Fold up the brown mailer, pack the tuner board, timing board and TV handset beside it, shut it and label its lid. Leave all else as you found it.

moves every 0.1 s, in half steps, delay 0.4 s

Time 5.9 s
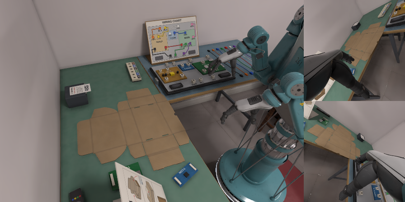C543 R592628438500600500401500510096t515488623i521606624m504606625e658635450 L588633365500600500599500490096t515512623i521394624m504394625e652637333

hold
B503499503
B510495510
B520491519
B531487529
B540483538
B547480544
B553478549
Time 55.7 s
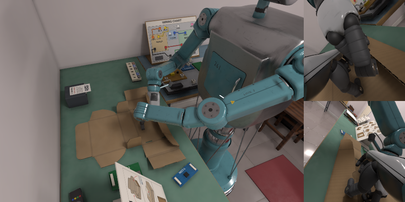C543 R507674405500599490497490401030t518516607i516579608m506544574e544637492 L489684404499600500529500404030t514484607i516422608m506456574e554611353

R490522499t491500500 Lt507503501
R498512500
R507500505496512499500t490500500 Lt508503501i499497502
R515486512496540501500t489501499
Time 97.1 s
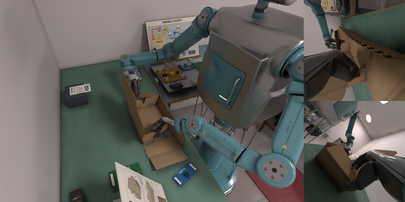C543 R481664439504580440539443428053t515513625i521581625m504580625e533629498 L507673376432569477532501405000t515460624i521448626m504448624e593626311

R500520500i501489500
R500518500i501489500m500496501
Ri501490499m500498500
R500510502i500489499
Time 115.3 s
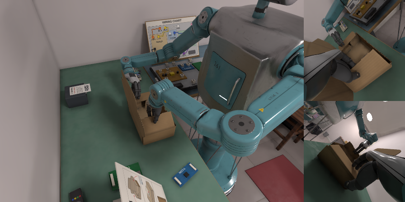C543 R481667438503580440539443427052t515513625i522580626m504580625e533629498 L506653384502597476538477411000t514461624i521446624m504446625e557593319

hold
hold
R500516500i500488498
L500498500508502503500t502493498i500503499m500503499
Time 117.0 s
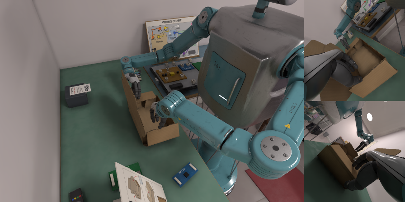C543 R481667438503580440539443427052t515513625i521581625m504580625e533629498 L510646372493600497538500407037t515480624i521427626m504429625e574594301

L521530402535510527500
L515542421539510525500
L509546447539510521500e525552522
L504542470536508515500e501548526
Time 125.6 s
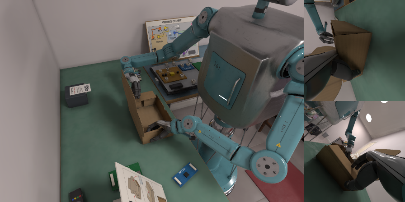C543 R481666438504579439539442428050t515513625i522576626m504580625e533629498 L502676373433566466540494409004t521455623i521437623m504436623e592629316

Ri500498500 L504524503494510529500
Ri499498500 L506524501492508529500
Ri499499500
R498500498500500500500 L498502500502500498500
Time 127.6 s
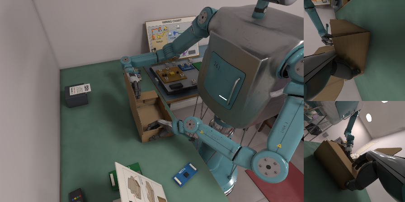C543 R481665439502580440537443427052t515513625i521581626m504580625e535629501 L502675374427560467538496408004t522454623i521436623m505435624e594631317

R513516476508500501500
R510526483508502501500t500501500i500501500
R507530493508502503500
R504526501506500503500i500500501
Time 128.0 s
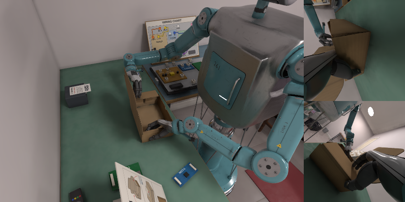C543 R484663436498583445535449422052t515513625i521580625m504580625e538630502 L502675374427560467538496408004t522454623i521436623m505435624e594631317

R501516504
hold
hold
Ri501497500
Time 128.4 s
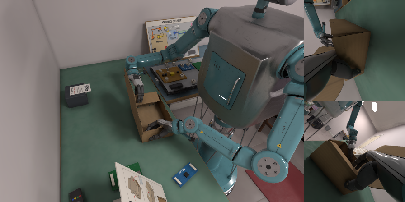C543 R485668433496586449535454419052t515513625i521581625m504580625e540631502 L502675374427560467538496408004t522454623i521436623m505435624e594631317

hold
R502506498t500505500i501500500m500495500
R505510495502500502500 Lt501472485
R505516495501500506500t500505500m501500500
R502520498499500508500t500500499m501501500
R500524500501500508500t500506499i500495500m501497500
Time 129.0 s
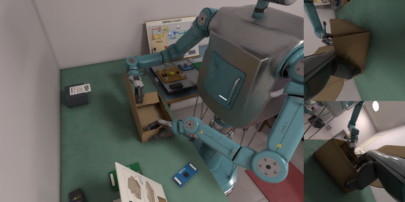C543 R485669434496586449535454419052t515514625i521582625m504580625e540632502 L502675374427560467538496408004t523454623i521436623m505435624e594631317

R498520500505502511500
R498514500510504513500
R498514502516506518500
R498510502517508521500
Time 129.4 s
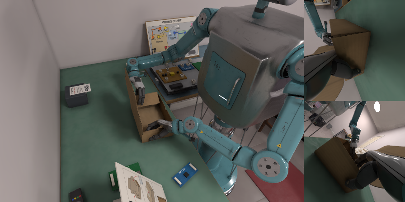C543 R486672433492585448537455419050t515518624i521584625m504581625e542633501 L502675374427560467538496408004t523454623i521435623m505435624e594631317

R500508502519510521500t500503500i500494500m500496500
R500506500521510521500t500505499i500494499
R498504500516508516500t500506499i500493499m500496499
Rt500507499i500493499m500496499
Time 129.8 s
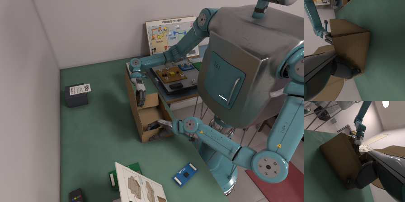C543 R485674433480588457539467414042t515522624i521581626m504578625e545633504 L502675374427560467538496408004t523454623i521435623m505435624e594631317

R498502500t501506499i500493499m500496499
Rt501506499i499493499m500496499
Rt501506499i499492499m500495500 L500500500500500500500
Rt500506499i499492499
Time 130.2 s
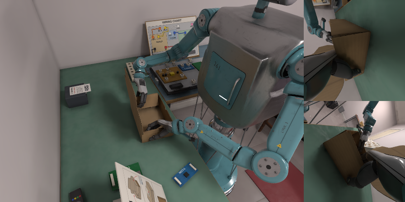C543 R485675434468589468537481409032t515528623i521576625m505574625e548632506 L502675374427560467538496408004t523454623i521435623m505435624e594631317

Rt500507498i500491499m500495499
Rt501509498i500490499m500494499
Rt501511497i500490498
Rt501512497i500489498m500494499 Lt502473485m499509497
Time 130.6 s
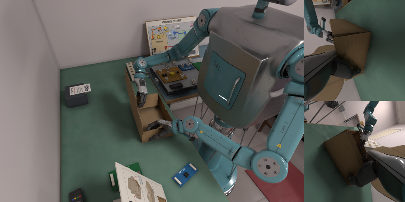C543 R485675433468589468537481409025t516532623i521573625m505571625e548633506 L502675374428561467538495408004t523454623i521435623m505434624e594630317

Rt501513496i500488497m500493498
Rt502514496m500493498
Rt502515495i499487497m500492498
R500500500504502503500t502516495i499487497
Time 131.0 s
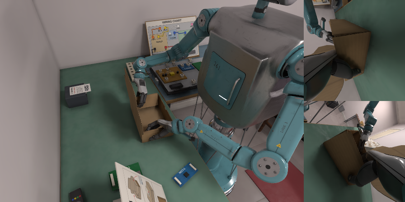C543 R485675433468589468537481409022t515533623i521571625m505569625e548633506 L502675374428561467538495408004t523454623i521435623m504435624e594630317

R502500500507504507500t502517494i499486497m500492497 L498500498499500504500
R502502498512508514500t502518494m500492497
R502508498516510518500i499486497m500492497
R500510498515510520500
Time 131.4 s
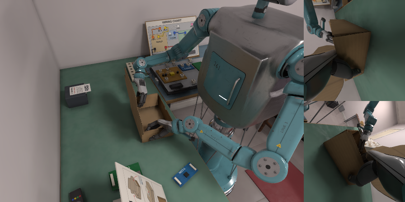C543 R485675434467589469537482409020t515534623i521570625m504568625e548632507 L502675374428561467538495408004t523454623i521435623m503435624e594630317

R502510498512510518500t504517494m500492498
R502510500506506513500t505518493i500488497m500492498
R500512500t505521491i500487496m500492497
R500512500t506523490i500486495m500492497
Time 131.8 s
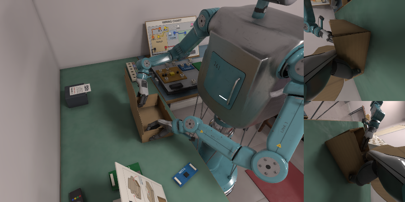C543 R484676434455587481532495405014t514537622i521566625m504565624e551633508 L502675374428561466538495408004t523454623i521435623m503435624e594630317

Rt506524489i499486495m500491496
Rt507524489i499486495
Rt507525489i499485495m500491497
hold
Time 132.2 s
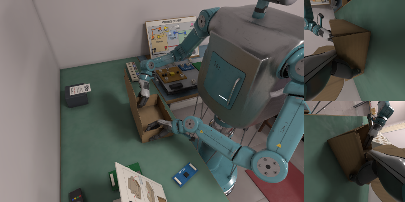C543 R484676434449585484530500405009t513539622i521563624m504562624e553633508 L502675374428561466539494408004t523454623i521435623m503435624e594630317

hold
hold
L498498498
hold
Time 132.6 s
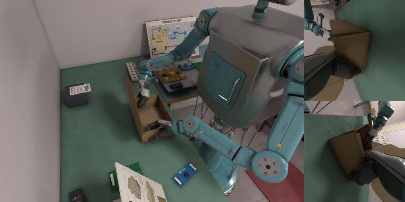C543 R484676434449585484530500405007t513540622i521562624m504561624e553633508 L502675374428561466539495408004t523454623i521435623m503435624e594630317

hold
hold
R502512498496500512500
R504514499493500523500t508524489m501491496
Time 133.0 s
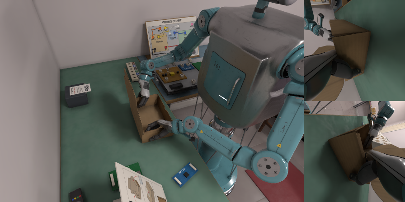C543 R484676434449585484530500405006t513540622i521561624m504561624e553633508 L502675374428561466538495408004t523454623i521435623m503435624e594630317

R506514499490500529500
R506514499490500527500
R504512499493500519500
R504512501498500512500
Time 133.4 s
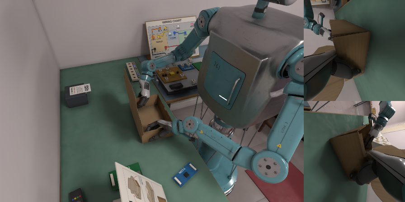C543 R484677434442580482530500404006t513541621i521561624m504561624e557634509 L502675374428560466538495408004t523454623i521435623m503435624e594630317

R504514501496500514500t508525488i499488496
R504516501494498517500
R504518501493498521500t503523489i499486495
R506522501495498524500
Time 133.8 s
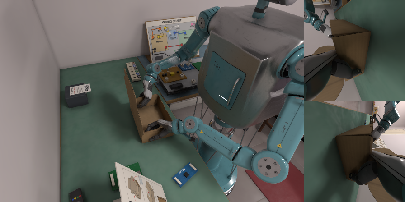C543 R484676434432570479529500404005t515540622i522560623m504561624e562634511 L502674374428560466538495408004t523454623i521435623m503435624e594630317

R508524501493496523500t502525488i498485494m500491497
R508526501493494523500
R508528499490496517500
R508530499488498511500
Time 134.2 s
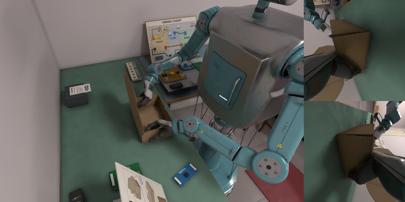C543 R484675434426565480527500404004t517540622i522559623m504560624e565634511 L502674374428560466539495408004t523454623i521435623m503435624e594630317

R508528499494498499500
R508524501497496490500e489494507
R506516499495496489500
R506512499495494491500
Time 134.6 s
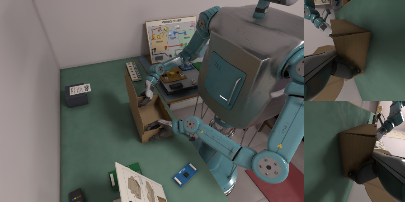C543 R483675434423560479528502404004t520540622i520558623m504559624e567635510 L502674374427560466538495408004t523454623i521435623m503435624e594630317

R504512499498494498500t502526488m501490496
R506516499
R506518499497498506500
R506518499497498510500
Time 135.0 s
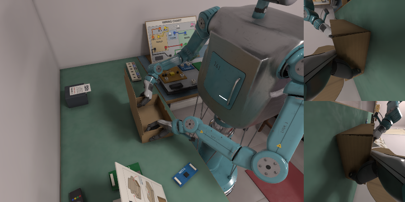C543 R484676434430568480528500404004t517541622i519559624m504560624e564635510 L502675374428561466539495408004t523454623i521435623m503435624e594630317

R506520499496498514500
R506522499496498516500
R508524501496498518500
R508526501496496518500
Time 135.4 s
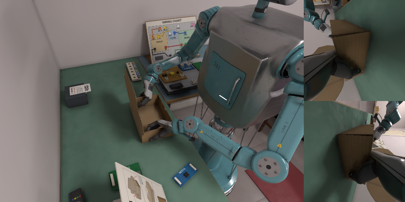C543 R484676434427565478528500404004t517540623i519559624m504559625e564634511 L502675374428560466538495408004t523454623i521435623m503435624e594630317

R506526501496496518500
hold
R506528499489498509500
hold
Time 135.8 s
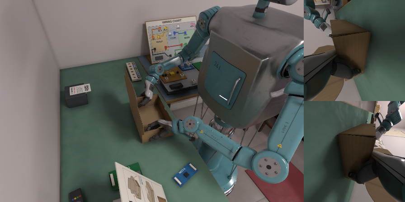C543 R484675434424562479528501404004t518541623i519559624m504560625e566634511 L502674374428560466538495408004t523454623i521435623m503435624e594630317

R506526497492496499500
R506522497495498491500
R506516497
hold
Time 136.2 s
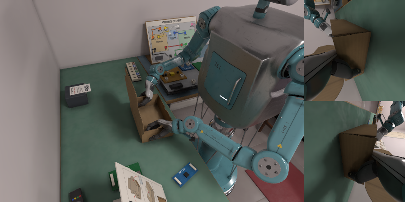C543 R484675434423561479528503404004t519541623i520559624m504560625e567635510 L502674374427560466538495408004t523454623i521435623m503435624e594630317

R504512499
R504512499
hold
R504512499497496504500
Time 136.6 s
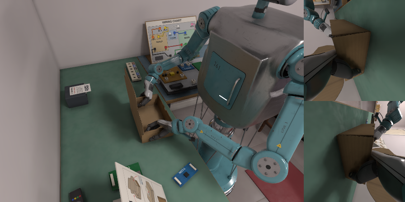C543 R484676434427565480527500404004t517541623i519559624m504560625e565634511 L502674374428560466538495408004t523454623i521435623m503435624e594630317

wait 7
R504510497501494496500
R504508497501494490500
R504510499
R504514499498498502500
R506516499497498510500
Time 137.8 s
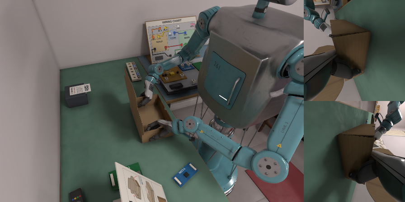C543 R484676434427565480528501404004t517541623i519559624m504560625e564634511 L502674374428560466538495408004t523454623i521435623m503435624e594630317

R506518499494498513500e522504499
R506520499494498517500e524504501
R508522499493498523500
R508526499493496525500
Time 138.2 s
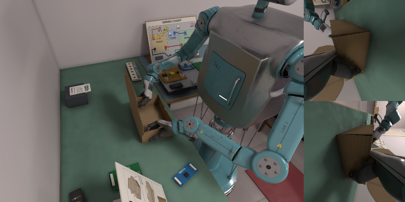C543 R484676434428566479529500404004t517541623i519559624m504560625e564634511 L502675374428560466538495408004t523454623i521435623m503435624e594630317

R506528499493494525500
R508532499
R508534501490502511500
Rt497527486 L496504499
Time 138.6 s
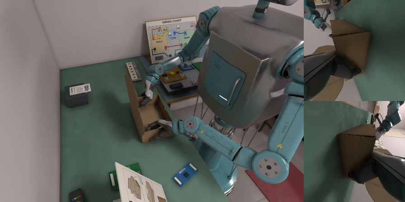C543 R484675434423559478528501404004t519541623i520559624m504560625e567634511 L502674374427560467538495408004t523454623i521435623m503435624e594630317

R508536501493500507500 Lt502474486i499514495m501509496
R508534499497498496500
R506530499500500486500
R506520499498500488500
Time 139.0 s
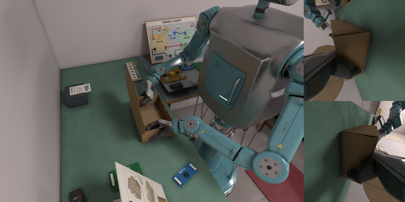C543 R484674434420555476529502404003t522540623i520558624m504558625e569635510 L502674374427560467538495408004t523454623i521435623m503435624e594631317

R506510497493498493500
hold
hold
hold
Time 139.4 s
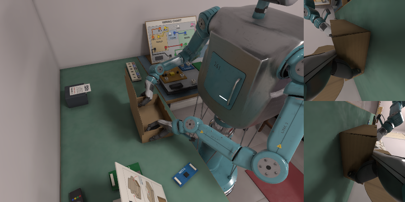C543 R484675434425564481527503404003t519541623i519560624m504560625e566635510 L502675374428561466539495408004t523454623i520435623m504435624e594631317

hold
hold
hold
hold
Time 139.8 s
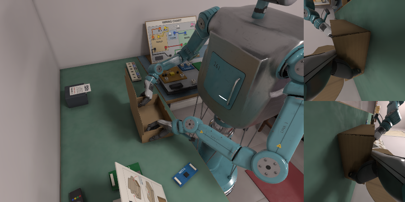C543 R484675434426564478528500404004t518541623i519559624m504560625e565634511 L502675374428561467538495408004t523454623i520435623m504435624e594630316

hold
R506508499506498499500
R504508499514498500500
R504510501516498504500
R504512501513498508500
R504516503507498511500
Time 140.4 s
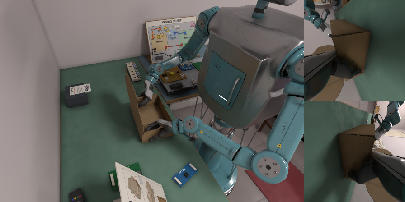C543 R484675434426564479529502404004t518541623i519559624m504560625e565634511 L502675374428560467538495408004t523454623i520435623m504435624e594630316

R506518503500498512500
R506518503498498514500
R506520503496498518500
R505522505495496520500
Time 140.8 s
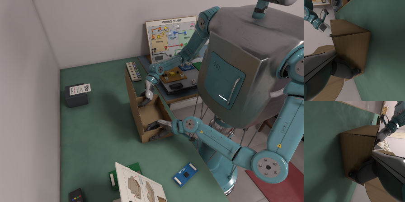C543 R484675434423562484529511405003t519541623i519559624m504559624e565635510 L502675374428560467538495408004t523454623i520435623m504435624e594630317

R505524505495496520500
R503526504495494520500
R504526503496492516500
R504524503501492504500
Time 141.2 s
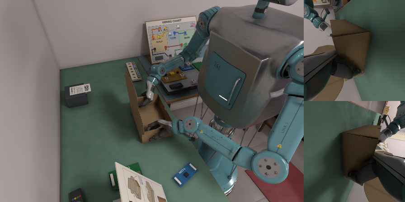C543 R484675434419557483528512405003t520541623i519559624m504559625e568635510 L502674374427560467538495408004t523454623i520435623m504435624e594630317

R504520501505492493500e490498501
R502510498497494492500
R502504498489496490500
R502502498491498493500
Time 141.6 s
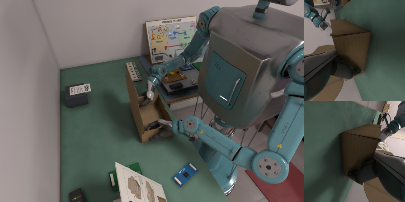C543 R484675435420559485526512404003t520541623i519560624m504559625e568636509 L502674374427560467538495408004t523454623i520435623m504434624e594631317

hold
hold
hold
hold
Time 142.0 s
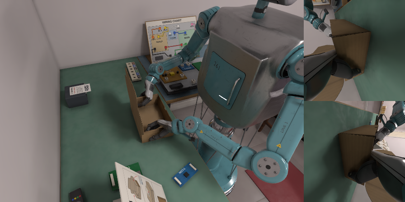C543 R484675435426565482529507404003t519541623i519559624m504559625e565635510 L502675374428561467538495408004t523454623i520435623m504435624e594630317

hold
hold
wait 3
Rt500515494i501491497m500495498 Lt501485493i500508498m500505498
Rt500501500i500499500m500499500 Lt500499500i500501500m500501500
